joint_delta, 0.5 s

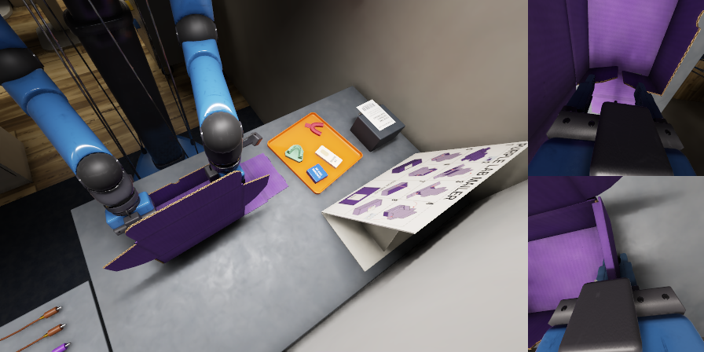R joints -14 -1 88 -6 -64 13, 507 -131 22, 42 1 -91, 2 -100 0, 17. L joints -16 14 86 0 -99 -74, 503 97 88, 1 0 -100, -100 0 -1, 73. Torso joints 829. Base. Camera 764 -6 678, -36 30 -88, 52 85 8

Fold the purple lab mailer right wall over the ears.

R494492516495494507483 L524487567496441601461 T499 B500500500
